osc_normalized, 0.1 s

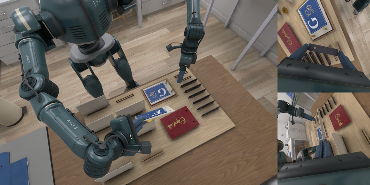R 594 -67 203, -27 73 -63, 78 -22 -59, 3. L 478 252 84, 17 -29 -94, -58 75 -33, 99. Base. Camera 750 -141 700, -45 23 -86, 58 81 -8

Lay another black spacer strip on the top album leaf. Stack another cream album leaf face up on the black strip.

[-0.122, 0.096, -0.015, 0.075, 0.205, -0.032, 1.00, -0.002, -0.032, 0.001, -0.100, 0.170, 0.129, -0.69, 0.000, 0.000, 0.000]
